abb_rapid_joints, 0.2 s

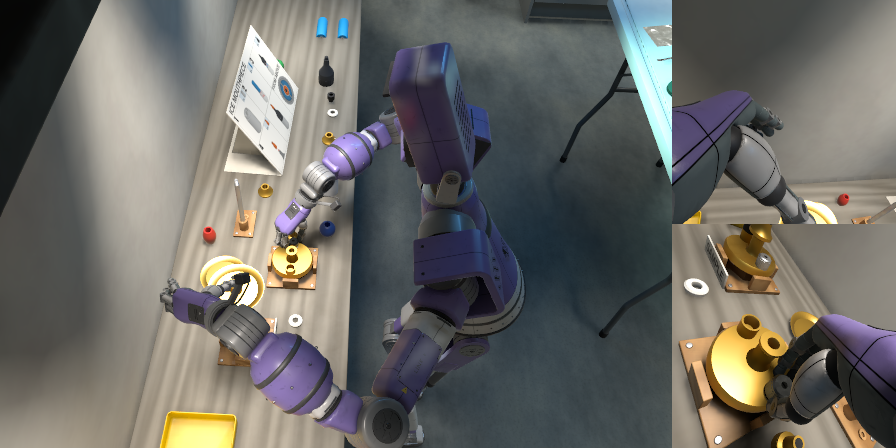R joints 32 54 -44 117 45 -52 8, 392 -159 74, 0 0 -100, 76 64 0, 24, tips 15 26 125, 24 65 126, 6 65 126, -10 40 66. L joints 79 67 -37 101 97 -63 51, 517 230 475, 7 -76 -64, -100 -9 0, 96, tips 15 12 123, 21 -106 124, 4 -106 125, -13 -107 122. Torso joints 510. Base. Camera 234 832 1522, 2 -59 -81, -100 -6 2
T_ROB_R: MoveAbsJ [31.6,53.7,-43.8,116.5,45.0,-51.5,8.2], vmax, fine, tool0;
T_ROB_R: g_MoveTo 23.9;
T_ROB_R: Set_thumb [15.4,26.3,124.5];
T_ROB_R: Set_index [23.5,65.1,125.5];
T_ROB_R: Set_middle [6.4,65.3,125.5];
T_ROB_R: Set_ring [-9.8,40.2,66.0];
T_ROB_L: MoveAbsJ [79.2,66.5,-37.3,100.7,96.7,-62.7,51.5], vmax, fine, tool0;
T_ROB_L: g_MoveTo 96.0;
T_ROB_L: Set_thumb [15.1,12.0,123.1];
T_ROB_L: Set_index [21.1,-105.7,124.2];
T_ROB_L: Set_middle [4.0,-106.2,125.3];
T_ROB_L: Set_ring [-12.5,-106.9,121.5];
Set_torso [510.0];
Set_base [0.0,0.0,0.0];

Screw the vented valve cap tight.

T_ROB_R: MoveAbsJ [31.6,53.6,-43.8,116.4,45.0,-51.5,8.3], vmax, fine, tool0;
T_ROB_R: g_MoveTo 19.7;
T_ROB_R: Set_thumb [15.4,25.2,124.4];
T_ROB_R: Set_index [23.6,59.7,125.6];
T_ROB_R: Set_middle [6.4,59.3,125.6];
T_ROB_R: Set_ring [-9.8,40.1,65.3];
T_ROB_L: MoveAbsJ [79.2,66.5,-37.3,100.6,96.7,-62.7,51.4], vmax, fine, tool0;
